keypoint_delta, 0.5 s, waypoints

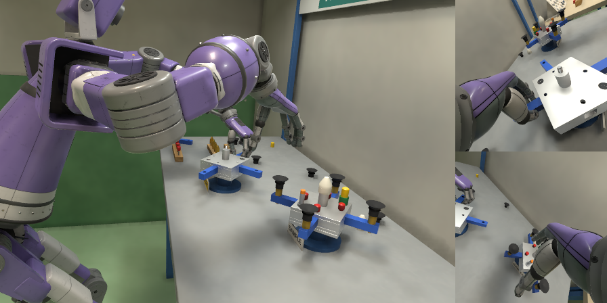R 121 217 758, 0 100 0, 84 0 54, 96, tips 15 -12 123, 21 106 124, 4 106 125, -13 107 122. L 62 382 1132, -1 100 -7, -85 3 53, 15, tips 15 -31 124, 23 -61 125, 6 -62 125, -10 -42 56. Base. Camera 468, 2 31 95, 100 -6 0

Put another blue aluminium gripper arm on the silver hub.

R500500500t500500500r500500500 L499500498511500492488501506t501500500i500501500m500501500r500501500 B500500500
